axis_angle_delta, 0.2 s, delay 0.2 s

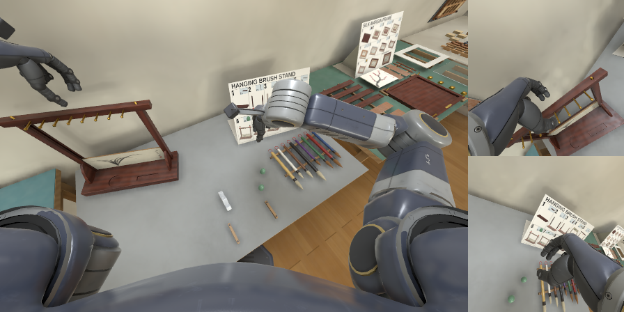R 442 -79 281, -1 0 -100, 100 0 -1, 28, tips 15 25 125, 24 68 126, 6 68 126, -10 40 66, -22 39 60. L 457 433 420, 1 -1 -100, -99 -10 -1, 47, tips 15 -16 124, 24 -78 125, 6 -78 125, -10 -40 66, -22 -39 59. Base. Head 0 57. Camera 103 2 674, 54 0 -84, 0 -100 0

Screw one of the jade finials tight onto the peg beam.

right position: 0.0 0.0 0.0; rotation: 0.96 0.26 -0.08 0.1; thumb: 0.0 0.0 0.0; index: 0.0 0.0 0.0; middle: 0.0 0.0 0.0; ring: 0.0 0.0 0.0; little: 0.0 0.0 0.0
left position: -2.5 -8.6 0.1; rotation: 0.04 0.00 -1.00 7.0; gripper: 4.7; thumb: 0.0 0.0 0.0; index: 0.0 0.0 0.0; middle: 0.0 0.0 0.0; ring: 0.0 0.0 0.1; little: 0.0 0.0 0.0
base: 0.0 0.0 0.0
head: 0.0 -0.1
